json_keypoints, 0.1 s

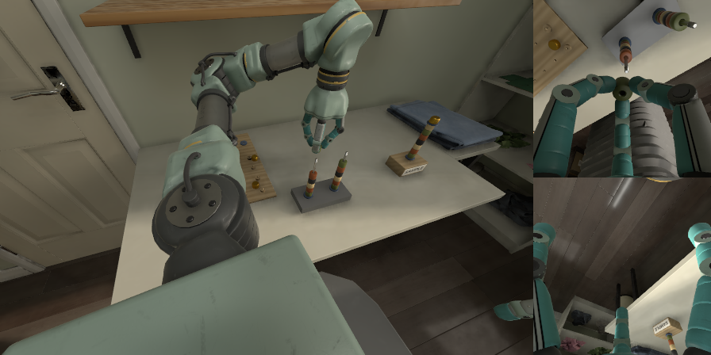R 451 -34 226, 0 0 -100, 0 100 0, 142, tips 0 -82 147, 71 41 147, -71 41 147. L 339 418 235, -1 0 -100, 98 -21 -1, 17, tips 0 17 146, 14 -8 146, -15 -8 146. Base. Head 67 46. Camera 57 76 552, 26 64 -72, 92 -38 0
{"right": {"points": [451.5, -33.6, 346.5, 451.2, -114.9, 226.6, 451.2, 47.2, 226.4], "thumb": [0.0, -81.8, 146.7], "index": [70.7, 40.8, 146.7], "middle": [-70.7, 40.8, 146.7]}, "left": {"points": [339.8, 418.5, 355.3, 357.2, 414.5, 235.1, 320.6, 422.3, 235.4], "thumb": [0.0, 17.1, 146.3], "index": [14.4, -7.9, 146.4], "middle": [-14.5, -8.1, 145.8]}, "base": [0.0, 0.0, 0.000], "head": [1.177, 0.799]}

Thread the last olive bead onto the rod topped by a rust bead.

{"right": {"points": [450.7, -33.5, 346.9, 450.5, -114.7, 227.0, 450.4, 47.4, 226.9]}, "left": {"points": [345.5, 416.3, 356.8, 356.1, 413.9, 236.8, 333.9, 418.6, 236.8], "thumb": [0.0, 7.1, 141.3], "index": [2.4, 0.1, 139.4], "middle": [-3.4, -2.2, 139.8]}, "head": [1.175, 0.799]}
